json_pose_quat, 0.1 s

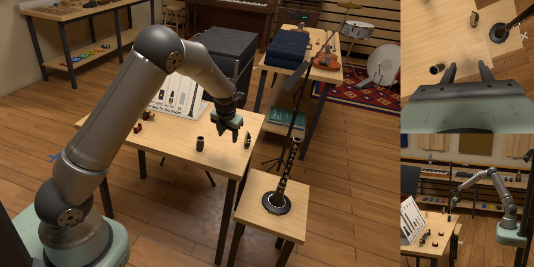R 604 -210 863, 32 -6 -95, -24 -97 -1, 53. Base. Camera -228 -403 1467, 77 28 -58, 39 -92 6
{"arm": {"position": [0.604, -0.210, 0.863], "rotation": [0.013, 0.980, -0.118, 0.163], "gripper": 0.053}, "base": [0.000, 0.000, 0.000]}

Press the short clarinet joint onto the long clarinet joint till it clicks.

{"arm": {"position": [0.617, -0.148, 0.860], "rotation": [0.015, 0.974, -0.205, 0.094]}}
